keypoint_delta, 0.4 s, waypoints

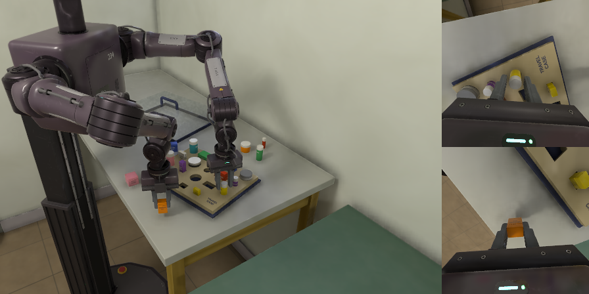R -177 715 841, 0 100 0, 99 0 16, 28. L 23 708 938, 0 100 0, -94 1 -34, 33. Base. Camera 771, 1 51 86, 100 -2 0

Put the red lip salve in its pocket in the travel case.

R519487548503500514494500486 L516459532504501502496501499 B500500500
